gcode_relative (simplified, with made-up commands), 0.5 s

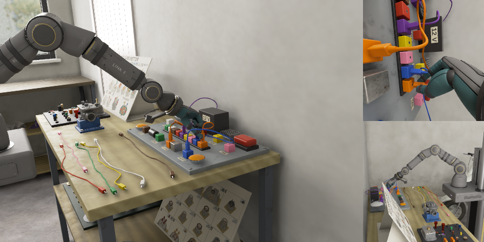R 654 -177 56, 28 -48 -83, 91 42 6, 0, tips 8 30 104, 13 46 106, 6 37 53. Base. Camera 135 -1035 378, 45 85 -26, 88 -48 -6

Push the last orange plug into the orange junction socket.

G91 G1 X-2.2 Y3.7 Z9.2 A0.0 B0.0 C0.0 S15.0
M100 (thumb) -1.8 -26.7 7.2
M100 (index) -5.1 32.9 8.7
M100 (middle) -0.6 -0.1 6.7
